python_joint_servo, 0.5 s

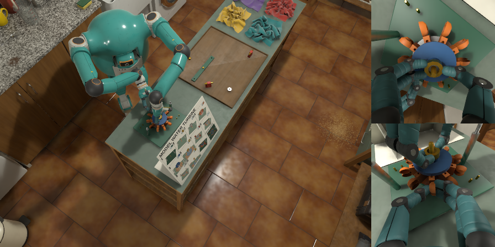R joints 116 30 -103 122 -146 90 36, 486 26 56, 82 7 -57, 8 -100 0, 6, tips 0 -13 146, 12 10 147, -12 10 146. L joints 116 36 -90 72 -75 82 24, 558 32 79, -1 1 -100, 82 -57 -1, 25, tips 0 24 129, 12 -17 131, -12 -18 131. Torso joints 440. Base. Camera 1248 -170 1520, -37 20 -91, 44 90 2
right.servo_j([2.023, 0.520, -1.804, 2.134, -2.554, 1.563, 0.624])
right.gripper.move(0.006)
right.move_thumb(0.000, -0.013, 0.146)
right.move_index(0.012, 0.010, 0.147)
right.move_middle(-0.012, 0.010, 0.146)
left.servo_j([2.026, 0.623, -1.574, 1.248, -1.302, 1.431, 0.413])
left.gripper.move(0.025)
left.move_thumb(0.000, 0.024, 0.129)
left.move_index(0.012, -0.017, 0.131)
left.move_middle(-0.012, -0.018, 0.131)
torso.move(0.440)
base.move(0.000, 0.000, 0.000)

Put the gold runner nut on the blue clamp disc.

right.servo_j([2.020, 0.518, -1.806, 2.133, -2.556, 1.562, 0.625])
right.gripper.move(0.000)
right.move_thumb(0.000, 0.001, 0.139)
right.move_index(0.012, -0.001, 0.143)
right.move_middle(-0.012, 0.001, 0.143)
left.servo_j([1.990, 0.631, -1.517, 1.268, -1.360, 1.452, -0.592])
left.gripper.move(0.010)
left.move_thumb(0.000, 0.017, 0.127)
left.move_index(0.012, -0.010, 0.126)
left.move_middle(-0.012, -0.011, 0.128)
